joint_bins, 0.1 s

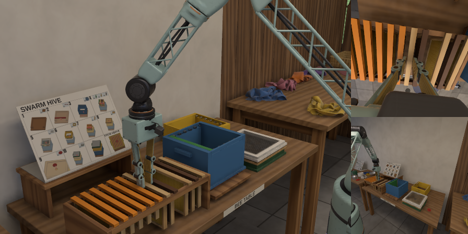R joints -32 39 105 0 37 31, 675 399 180, 0 0 -100, 0 -100 0, 25. Torso joints 85. Base. Camera -290 1264 874, 64 -69 -34, -73 -68 -1

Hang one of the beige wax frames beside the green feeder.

128 128 128 128 128 128 37 128 128 128 128
